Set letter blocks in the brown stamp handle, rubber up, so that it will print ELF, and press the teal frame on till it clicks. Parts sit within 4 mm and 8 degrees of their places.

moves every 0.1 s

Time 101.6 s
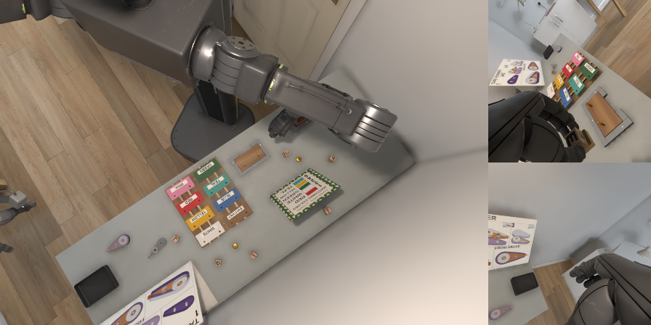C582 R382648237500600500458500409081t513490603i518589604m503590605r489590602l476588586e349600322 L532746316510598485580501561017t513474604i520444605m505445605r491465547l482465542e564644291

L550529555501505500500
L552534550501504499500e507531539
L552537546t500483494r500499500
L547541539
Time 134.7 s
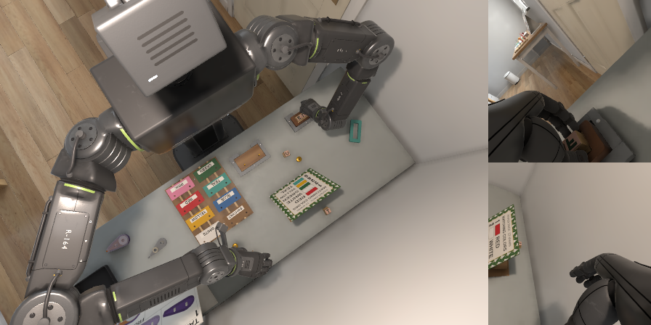C582 R504704214500600500598500478081t513490603i518589604m503590605r489590602l476588586e415628202 L566780343498600501552502415025t513480605i520442605m505443605r492466549l482466544e581671353

Lt500502500l500501504
Lr500500505
L499493501r500500504
L499481501l500500501
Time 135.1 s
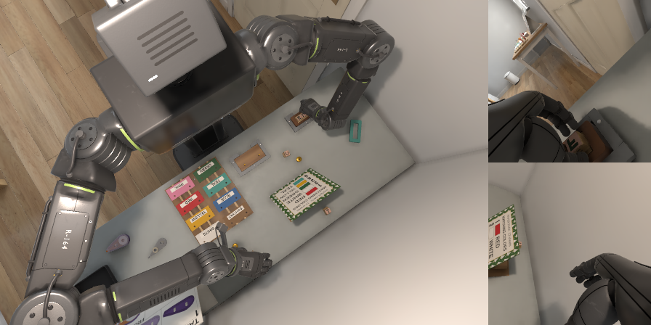C582 R504704214500600500598500478081t513490603i518589604m503590605r489590602l476588586e415628202 L566779343498600501552502415028t513481605i520441605m505440605r492466554l482467548e581670353

L500473497500495499500r500500502l500500501
L503472491500486499500l500500501
L505478484500477500500t500505500i500494500m500495500l501500502
L507485480500469500500t500511500i500489500m500489500
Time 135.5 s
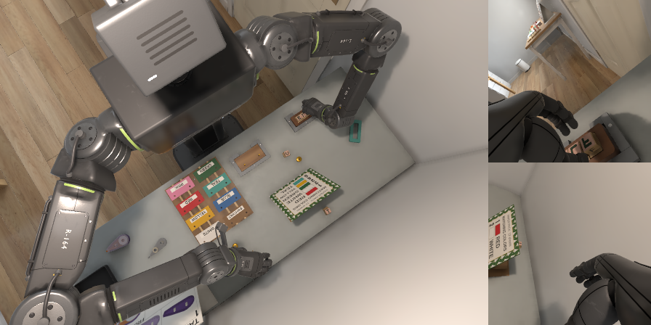C582 R504704214500600500598500478081t513490603i518589604m503590605r489590602l476588586e415628202 L567770340499600501567502426033t513483605i520437605m505438605r492466555l482467549e582664357

L509491478500465500500t500516500i500485500m500484500
L510494478499463500500t500516500i500485500m500485500
L510495479499463500500
L510496480499463500500
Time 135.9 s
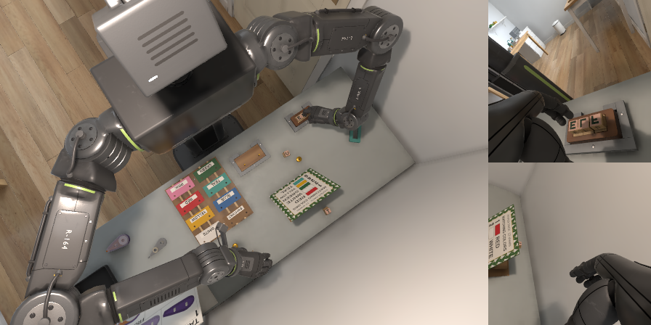C582 R504704214500600500598500478081t513490603i518589604m503590605r489590602l476588586e415628202 L571768332498600500592502461067t513500605i520421606m505421605r492466556l483467550e582663358

L510497481500463500500m500498500
L511497482500463500500
L511498483499463499500
L512498485499463499500
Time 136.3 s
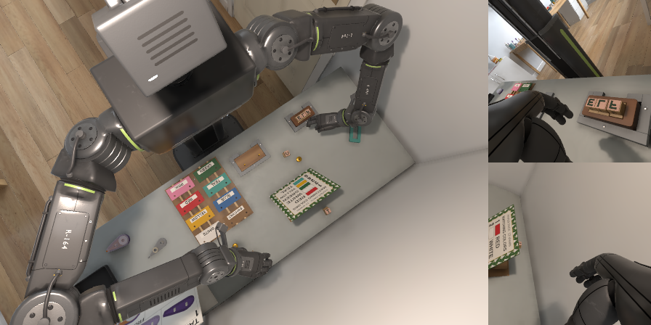C582 R504704214500600500598500478081t513490603i518589604m503590605r489590602l476588586e415628202 L575768326499600500600501505069t513501605i520420605m505420605r492466556l483467550e582663360

L512498487499463499500
L512499488500463500500
L513499489500463500500
L513499490500463500500
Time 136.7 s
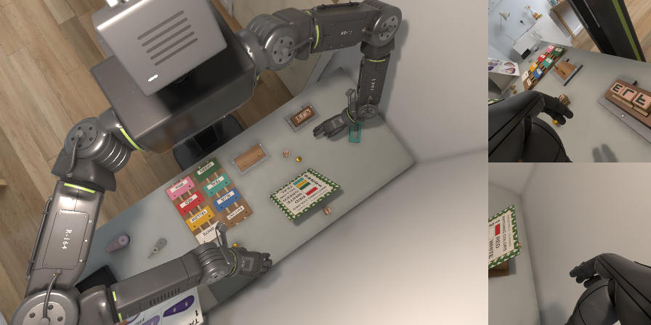C582 R504704214500600500598500478081t513490603i518589604m503590605r489590602l476588586e415628202 L579767321499600499590501543069t513501605i520420605m505420605r492466556l483467550e581662362

L514499491499463499500
L514500492499463499500
L514500493500463499500
L514501494500463500500
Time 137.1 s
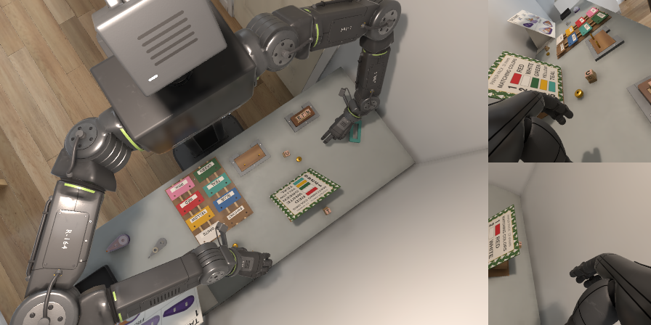C582 R504704214500600500598500478081t513490603i518589604m503590605r489590602l476588586e415628202 L585767318500600499558501581069t513501605i520420605m505420605r492466556l483467550e580660366

L514501495500463500500
L515501497500463499500
L516501498500463499500
L516501499500463499500
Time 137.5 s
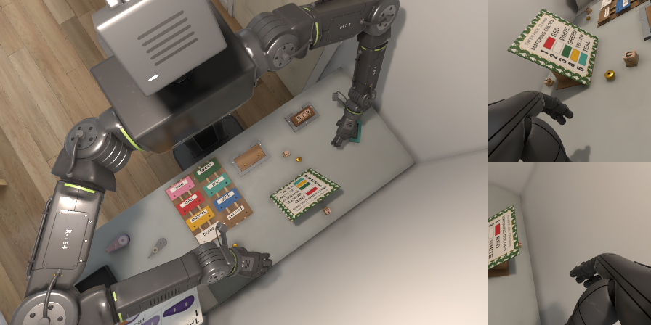C582 R504704214500600500598500478081t513490603i518589604m503590605r489590602l476588586e415628202 L590768316500600499523501597069t513501605i520420605m505420605r492466556l483467550e579659369

L516502500500463499500
L516503501500464499500
L515503501500465500500
L514503502500467500500
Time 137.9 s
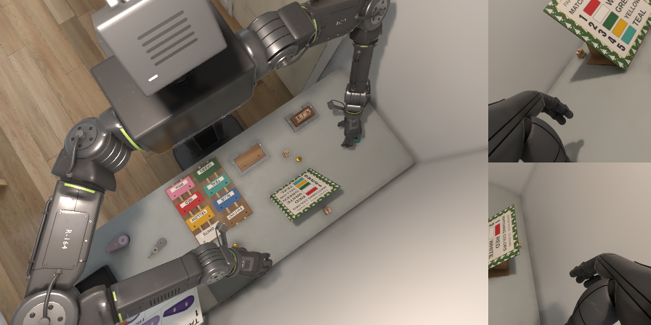C582 R504704214500600500598500478081t513490603i518589604m503590605r489590602l476588586e415628202 L597769315500600499474501597069t513501605i520420605m505420605r492466556l483467550e575662374

L515503505500469500500
L518503508500468500500
L520503510501465499500e443553522
L521504511501463499500
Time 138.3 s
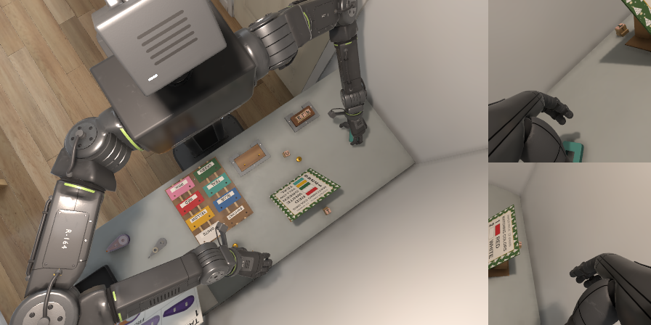C582 R504704214500600500598500478081t513490603i518589604m503590605r489590602l476588586e415628202 L602770316499600499444501583069t513501605i520420605m505420605r492466556l483467550e562675382

L521505513501462499500
L521507513501462499500
L521508512501463499500
L520510512501464499500
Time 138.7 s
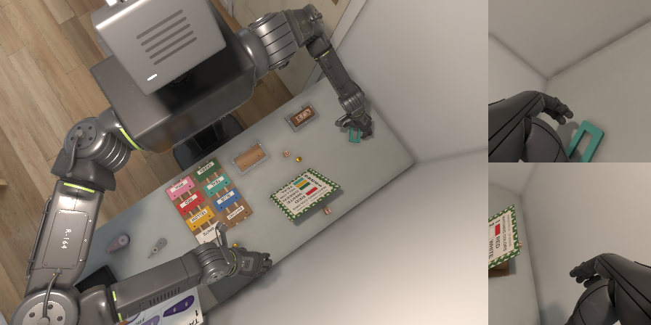C582 R504704214500600500598500478081t513490603i518589604m503590605r489590602l476588586e415628202 L611773321499600499411499545069t513501605i520420605m505420605r492466556l483467550e545693380

L519510511501467499500
L515511510501472499500
L511510508501479499500
L506507505501487498500
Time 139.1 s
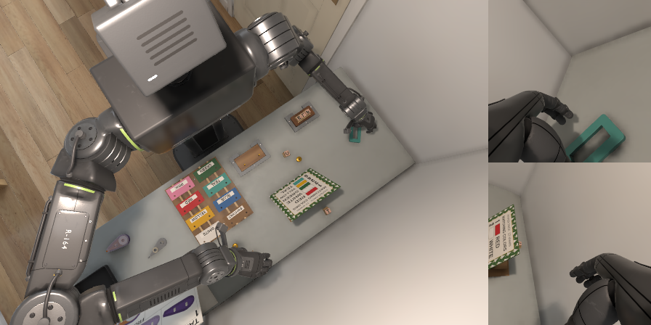C582 R504704214500600500598500478081t513490603i518589604m503590605r489590602l476588586e415628202 L617777324499600500401499515069t513501605i520420605m505420605r492466556l483467550e538703371

hold
L500500500500498499500
hold
hold
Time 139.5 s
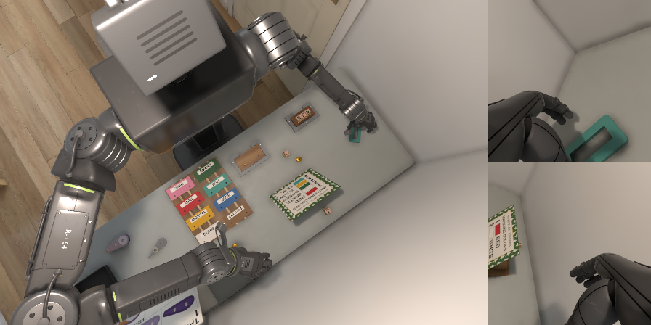C582 R504704214500600500598500478081t513490603i518589604m503590605r489590602l476588586e415628202 L617777324500600500401500512069t513501605i520420605m505420605r492466556l483467550e537705368

L501506500t500498500i500502500m500503500
L502514500501501500500t500496500i500504500m500505500
L502521500t500496500i500504500
L500522501t500496500i500504500m500504500
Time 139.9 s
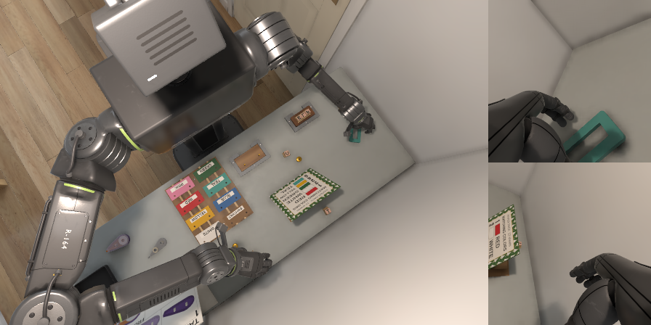C582 R504704214500600500598500478081t513490603i518589604m503590605r489590602l476588586e415628202 L618782324500600500401500513061t513498605i520424605m505424605r492466556l483467550e538706366

L500518500t500496500i500502500
L499512500t500499500
L499506500t500496500i500502500m500502500
Lt499500500i500501500m501500500
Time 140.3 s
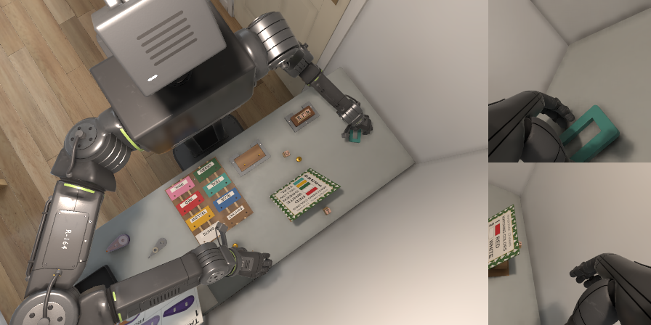C582 R504704214500600500598500478081t513490603i518589604m503590605r489590602l476588586e415628202 L618786324500600500401500513055t513494605i520427605m505426605r492466556l483467550e538707363

Lt500501500
Lt500501500i500499500
Lt500501500
Lt500498500i500502500m500503500
Lt500496500i500504500m500505500
Li500504500
Lt500496500i500505500m500505500
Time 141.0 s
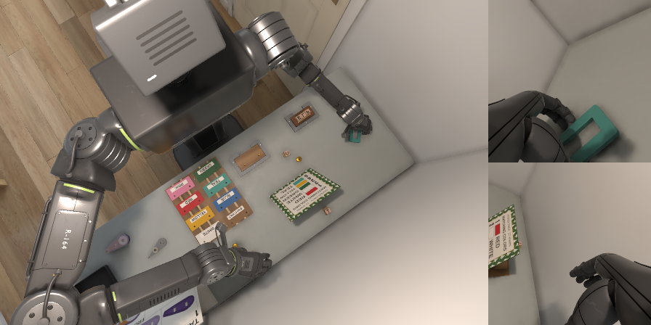C582 R504704214500600500598500478081t513490603i518589604m503590605r489590602l476588586e415628202 L618786324500600500401500513052t512493605i520429605m505430605r492466556l483467550e538707362

Lt500496500i500505500m500505500
Lt500496500i500505500m500505500
Lt500496500i500505500m500505500
Lt500496500i500505500m500502500
Lt500501500i500505500m500499500
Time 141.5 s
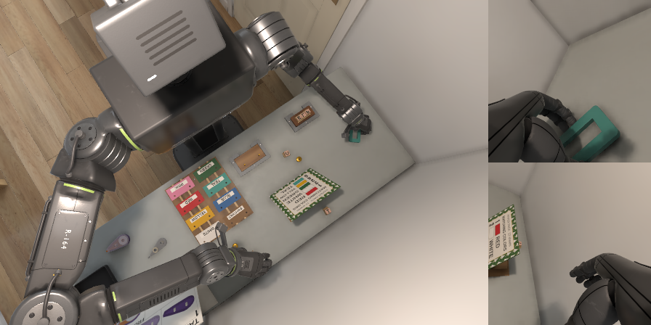C582 R504704214500600500598500478081t513490603i518589604m503590605r489590602l476588586e415628202 L618786324500600500401500513044t512491605i520434606m505435605r492466556l483467550e538707362

Li500506500m500499500
Lt501485498i499507499m500507498r500500499l500500499
Lt503468493i498514497m499515496r500500497l500500498
L499499501t504458485i498520494m499520493
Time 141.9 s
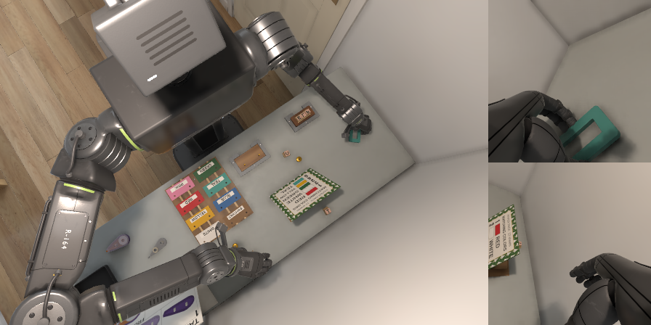C582 R504704214500600500598500478081t513490603i518589604m503590605r489590602l476588586e415628202 L618786324500600500401500513041t513489604i520435605m505435605r492466554l482467549e538707362

L499491501t504460486i498521494l500500498
L498481501t504459485i498523494m500521493r500500498l500500498
L493468503500502499500r500500498
L485460505500506498500r500500498l501500498
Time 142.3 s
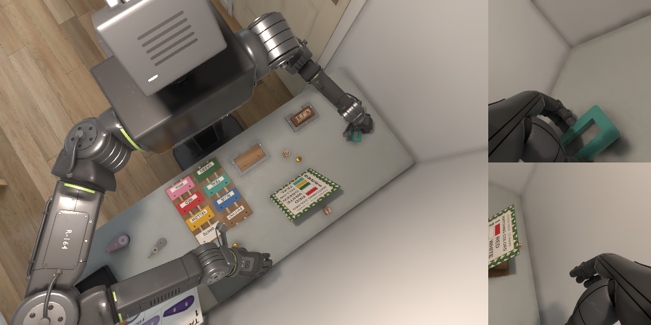C582 R504704214500600500598500478081t513490603i518589604m503590605r489590602l476588586e415628202 L617781324500600501401500513040t513488605i520436605m506436605r492466552l482467547e537706366

L469461509500513497500
L453468512500520495500r500500498l500499498
L442478515499524494500
L437486517498526494500
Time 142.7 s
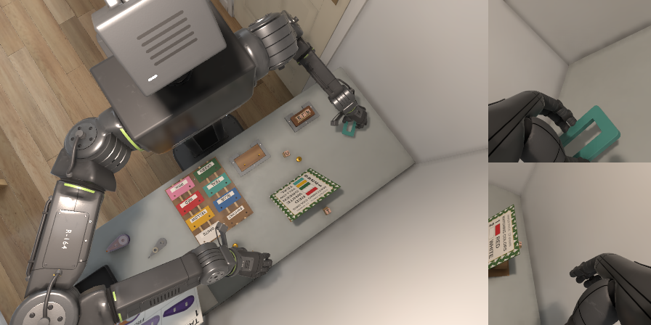C582 R504704214500600500598500478081t513490603i518589604m503590605r489590602l476588586e415628202 L604769328506600500405506532040t512488605i520436605m506436605r492467549l482466545e528698383

L436492518498527494500m498521492r499499498l500499498
L436497518498527495500
L436501518497527495500
L436505518496527495500
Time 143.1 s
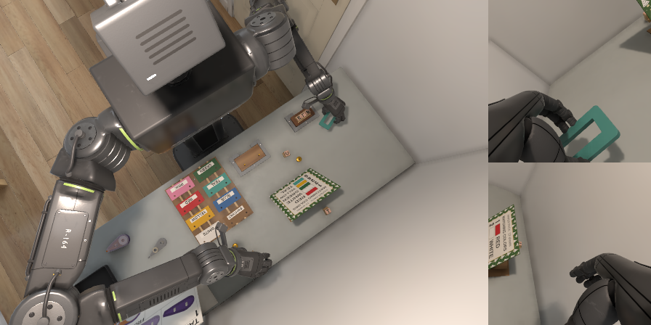C582 R504704214500600500598500478081t513490603i518589604m503590605r489590602l476588586e415628202 L583768334513599496421513560040t512488605i520436605m505436605r491466548l482465543e516687396

L440509518496525495500r500499499
L447513516496522496500
L459515513497517497500
L470515510498512498500
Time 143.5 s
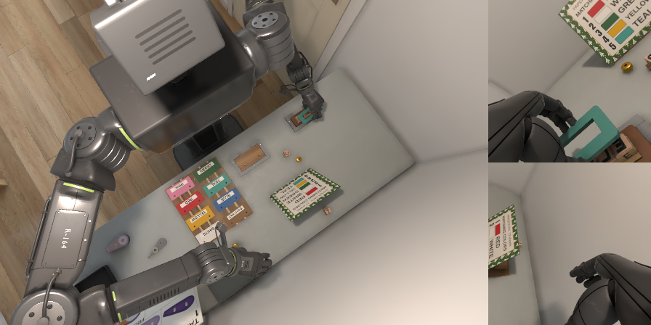C582 R504704214500600500598500478081t513490603i518589604m503590605r489590602l476588586e415628202 L565771339516598488440519578040t512488605i520436605m505436605r492465547l482465543e510680401

L483510506499507499500
hold
hold
hold
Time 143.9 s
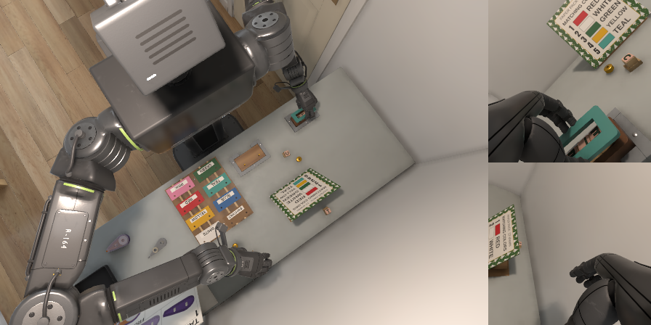C582 R504704214500600500598500478081t513490603i518589604m503590605r489590602l476588586e415628202 L561774341516598486445521581040t512488605i520436605m505436605r492465547l482465543e509680401

L500502499499501501500
L500503497498501501500
L500505497
L500505499499500500500
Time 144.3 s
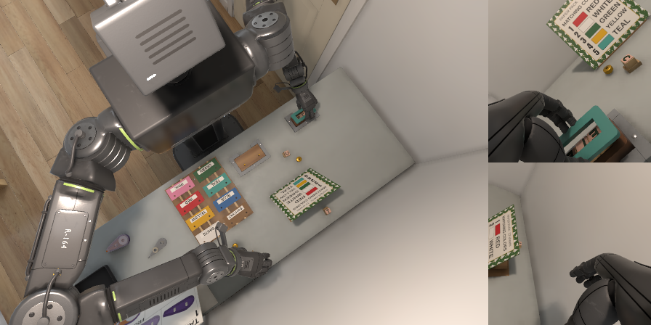C582 R504704214500600500598500478081t513490603i518589604m503590605r489590602l476588586e415628202 L561775340515598484446521581040t512488605i520436605m505436605r492465547l482465543e511680401

L500506500
L500507500
L501506500
L503503499
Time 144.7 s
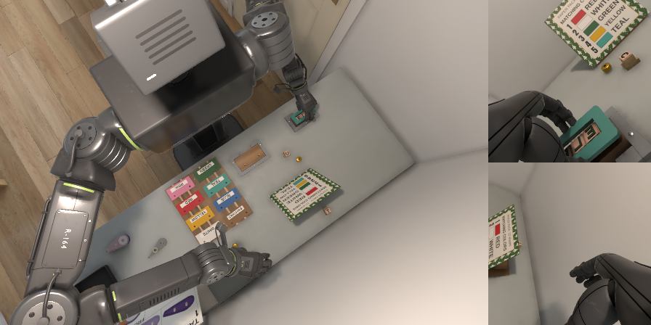C582 R504704214500600500598500478081t513490603i518589604m503590605r489590602l476588586e415628202 L561777340515598484446522581040t512488605i520436605m505436605r492465547l482465543e511682399

L504502499503500504500
L503502498505500507500
L502502498508500510500
L501502498509500510500
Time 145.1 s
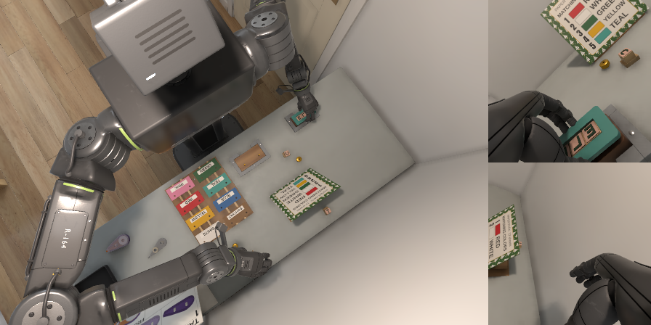C582 R504704214500600500598500478081t513490603i518589604m503590605r489590602l476588586e415628202 L562778339509599489445514582040t512489605i520437605m505437605r492465547l482465543e517681400

L500501499507500507500
hold
hold
hold
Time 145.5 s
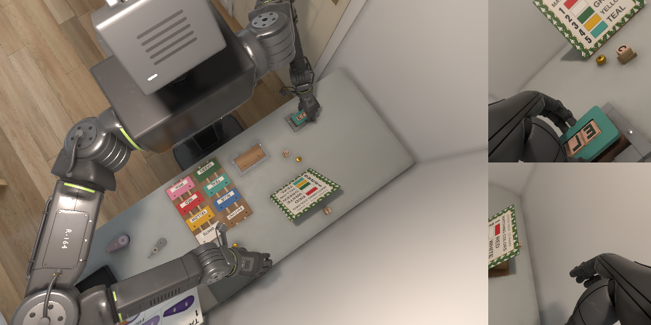C582 R504704214500600500598500478081t513490603i518589604m503590605r489590602l476588586e415628202 L562779339502600495444506583040t512489605i520437605m505437605r492465547l482465543e523679400

hold
L500502500503500501500
L500505499505500502500
L501508499
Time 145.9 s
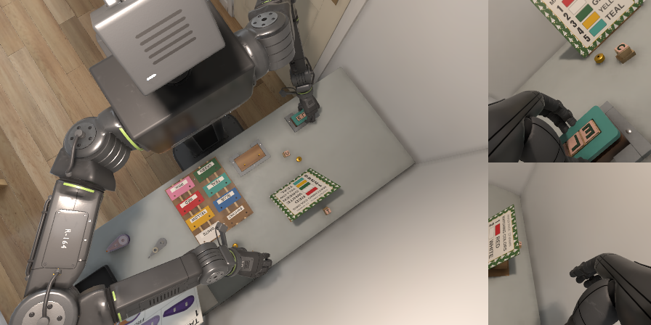C582 R504704214500600500598500478081t513490603i518589604m503590605r489590602l476588586e415628202 L562780339501600498444503583040t512489605i520437605m505437605r492465547l482465543e524680400

L500510500
L500512500501500500500
L499514500
hold
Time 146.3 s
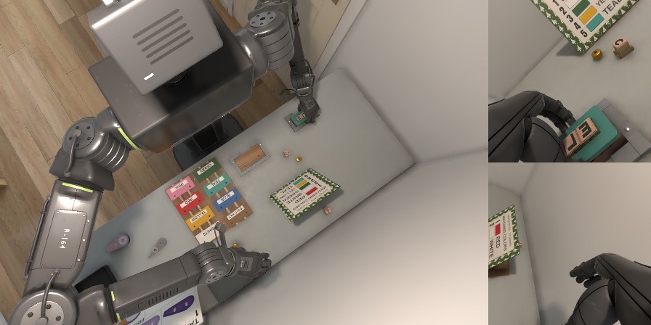C582 R503703214500600500598500478081t513490603i518589604m503590605r489590602l476588586e415628202 L562782339501600500444501583040t512490605i520438605m505438604r492465547l482465543e525681399

L500511501
hold
hold
L499504502
L499498502
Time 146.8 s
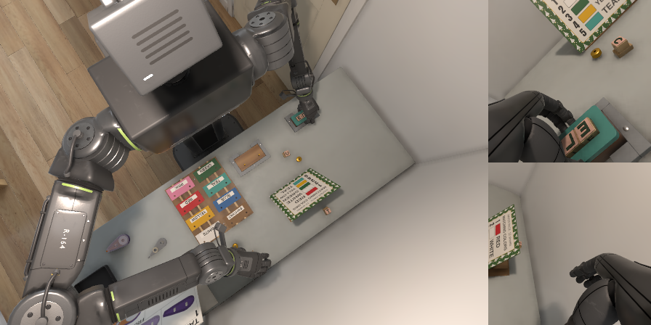C582 R503704214500600500598500478081t513490603i518589604m503590605r489590602l476588586e415628202 L562782339501600500444501583040t512491604i520439605m505439603r492465547l482465543e525681399

L500495502
L500492501
L499492501
hold
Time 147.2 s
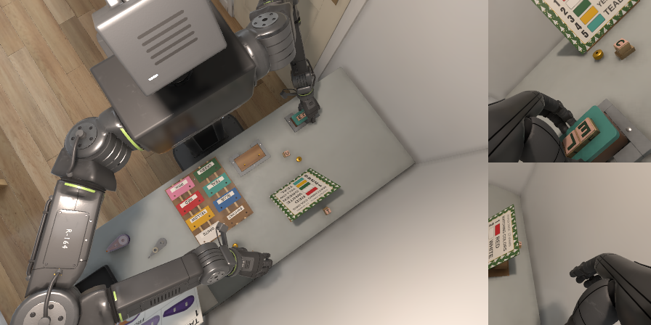C582 R504704214500600500598500478081t513490603i518589604m503590605r489590602l476588586e415628202 L562780339501600500444500583040t512490604i520438605m505438604r492465547l482465543e525680400

hold
hold
hold
L499503500
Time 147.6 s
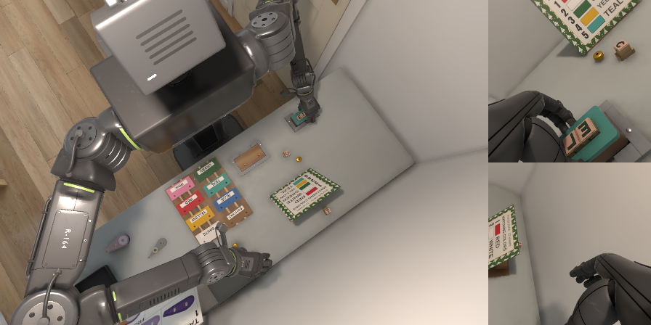C582 R504704214500600500598500478081t513490603i518589604m503590605r489590602l476588586e415628202 L562780339501600500444500583040t512490604i520438605m505438604r492465547l482465543e525679400

L499506500t503466491i498515496m500515495r500499500
L499506500t501488499i499505499m500505499
Lt500501500i500499500m500499500r500501500
Lt500501500i500499500r500501500
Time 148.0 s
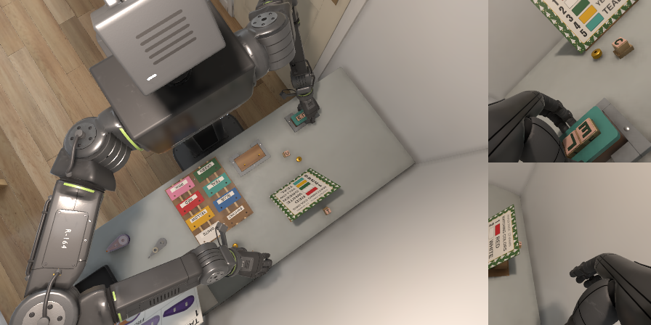C582 R504704214500600500598500478081t513490603i518589604m503590605r489590602l476588586e415628202 L562781339501600500444500583042t512492605i520437605m505437604r492465547l482465543e525681399

Lt500501500i500498500m500498500
Lt500501500i500498500m500498500
Lt500504499i500495500m500494500r500500501l500501501
Lt501503500i500494500m500493501r500500503
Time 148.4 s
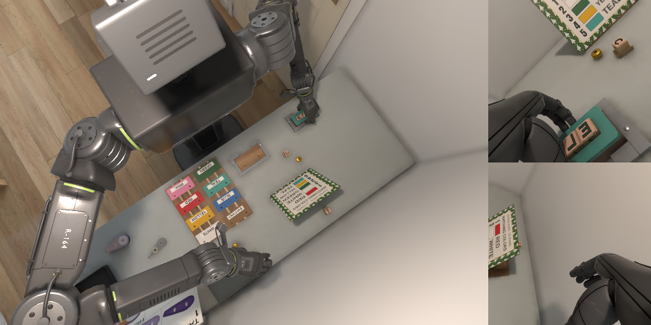C582 R504704214500600500598500478081t513490603i518589604m503590605r489590602l476588586e415628202 L562781339501600500444500583050t512495604i520433605m505432604r492465548l482466543e525681399

L500498501t501500500m500496501r500499504l500501504
L499490501t501497500m500498501r500501505l500501503
L499481501i500499500r500501503l501502503
L500476502r500500502l501501504
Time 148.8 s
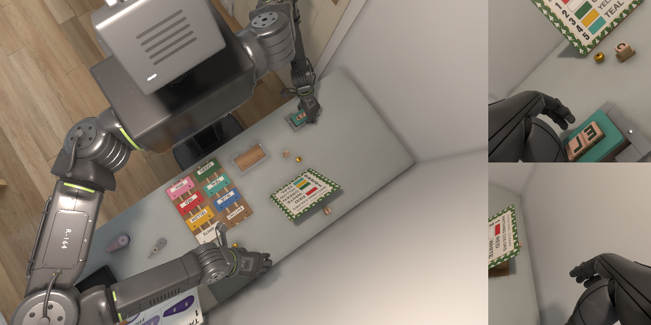C582 R504704214500600500598500478081t513490603i518589604m503590605r489590602l476588586e415628202 L562778339501600500444500583052t513494604i520430605m505429605r492466552l482468547e525679400

L502476504t500499500r500500502
L503478505
L503479505r500500502
L504480505500499500500t500499500e493488507
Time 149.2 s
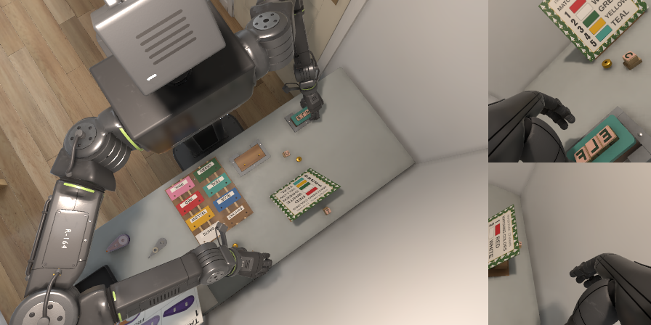C582 R504704214500600500598500478081t513490603i518589604m503590605r489590602l476588586e415628202 L563770340501600500444500583051t513493604i520430605m505429605r492466555l482468550e526672404

L505480507t500503500i500496500m500496500r500500501e474497505
L508480513t500509500i500490500m500491500e458505502
L510479518t500512500i500488500m500488500e455507500
L511479521e460506498
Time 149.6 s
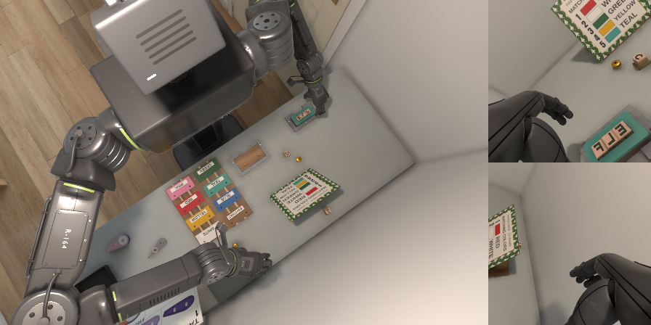C582 R504704214500600500598500478081t513490603i518589604m503590605r489590602l476588586e415628202 L566764344500600501443500582068t513501604i520420606m505421606r492466555l482467550e515672405

L513479522e469505497
L505481528e462505495
L491483536e448506490
L471491531e439507484
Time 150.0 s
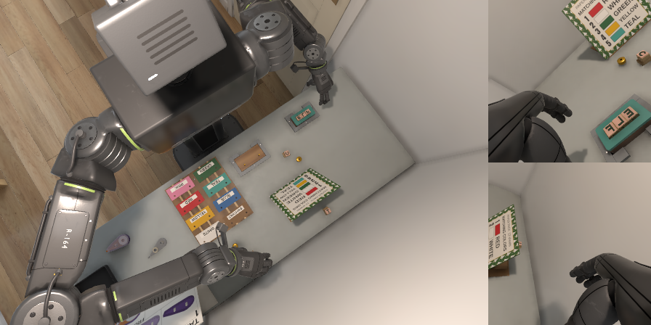C582 R504704214500600500598500478081t513490603i518589604m503590605r489590602l476588586e415628202 L568757353500600500443500582076t513505604i520417605m505417606r492466555l482467550e502673404

L454503515500501499500e439507479
L452513500e451506479
L460517493e467505483
L475514493e482504489
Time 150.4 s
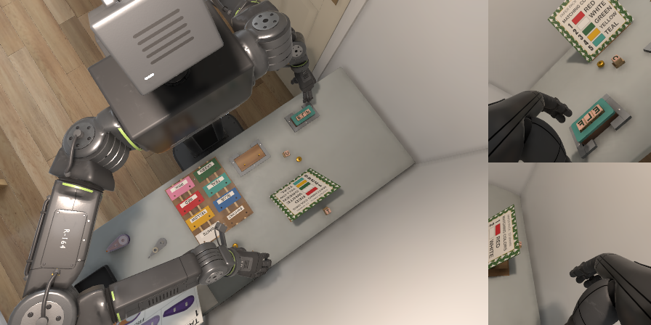C582 R503703214500600500598500478081t513490603i518589604m503590605r489590602l476588586e415628202 L552760356502600500444501583076t513505604i520417605m505417606r492466555l482467550e484675397

L488509496500500501500
hold
hold
hold
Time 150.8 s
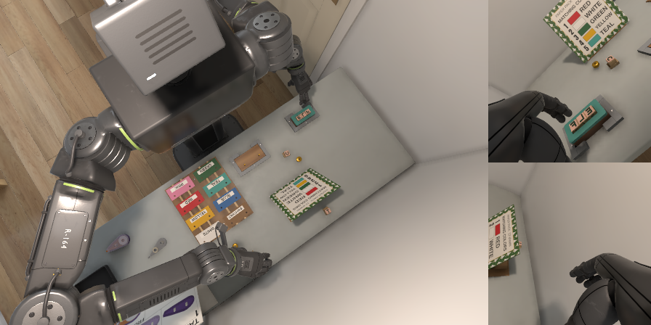C582 R504704214500600500598500478081t513490603i518589604m503590605r489590602l476588586e415628202 L551762355501600500444500583076t513505604i520417605m505417605r492466555l482467550e482676396

hold
hold
hold
hold
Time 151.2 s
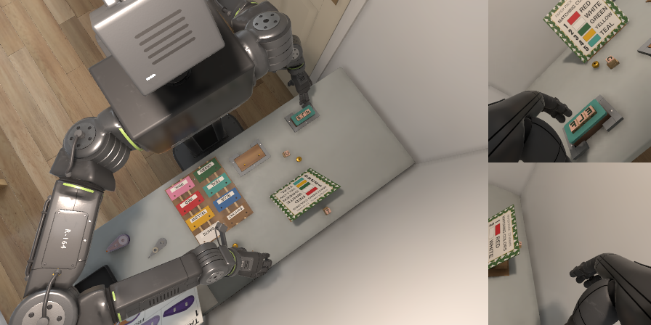C582 R504704214500600500598500478081t513490603i518589604m503590605r489590602l476588586e415628202 L551762355501600500444500583076t513505604i520417605m505417606r492466555l482467550e482676396

hold
hold
hold
hold
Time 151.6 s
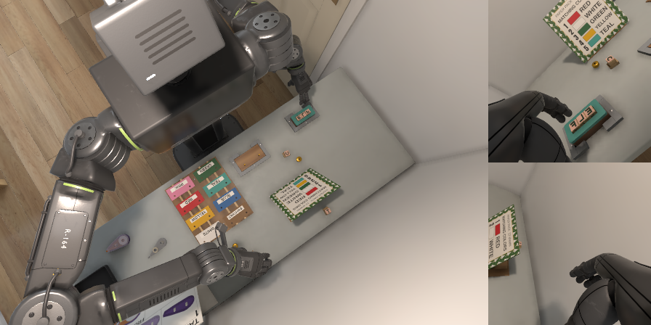C582 R504704214500600500598500478081t513490603i518589604m503590605r489590602l476588586e415628202 L551762355501600500444500583076t513505604i520417605m505417605r492466555l482467550e482676396

done
